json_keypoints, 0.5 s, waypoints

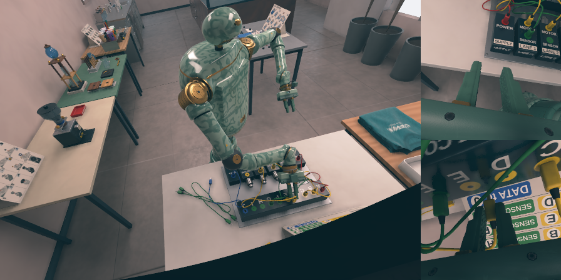R 526 -233 99, 45 -60 -66, 80 61 -1, 14. L 343 247 209, 51 -57 -64, -74 -67 0, 26. Base. Camera 505 -728 985, -45 52 -73, 83 54 -13
{"right": {"points": [472.2, -160.9, 178.6, 512.7, -243.2, 99.5, 539.6, -222.7, 99.2]}, "left": {"points": [281.8, 315.0, 286.5, 325.9, 231.3, 209.2, 360.0, 262.0, 209.1]}, "base": [0.0, 0.0, 0.000]}

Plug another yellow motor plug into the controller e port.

{"right": {"points": [459.0, -159.9, 172.6, 504.7, -237.0, 92.1, 520.5, -224.8, 92.0]}, "left": {"points": [281.1, 314.4, 285.9, 326.1, 231.0, 208.7, 360.1, 261.7, 209.0]}, "base": [0.2, 0.2, 0.000]}
